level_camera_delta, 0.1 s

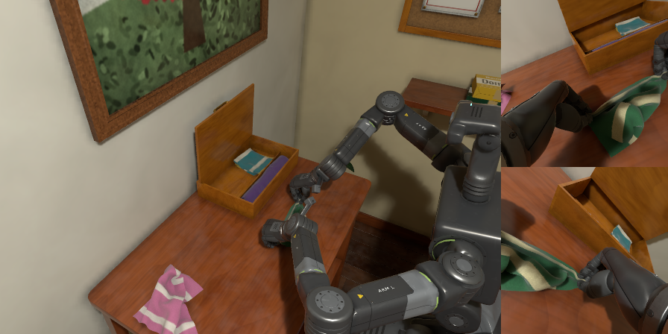R 185 968 1017, 2 100 3, -88 0 47, 0, tips 15 37 124, 21 50 125, 4 48 125, -12 47 122, -28 49 110. L 97 953 823, 18 94 29, 86 -1 -50, 0, tips 15 -34 124, 21 -47 124, 4 -45 125, -13 -47 121, -28 -49 109. Camera 982, 0 62 78, 100 0 0

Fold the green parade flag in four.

R501504501500500500500t503520492i499488495m501495498r500501500l500500500 L500500500t502482494i499508497m501503499r500500500l500500500
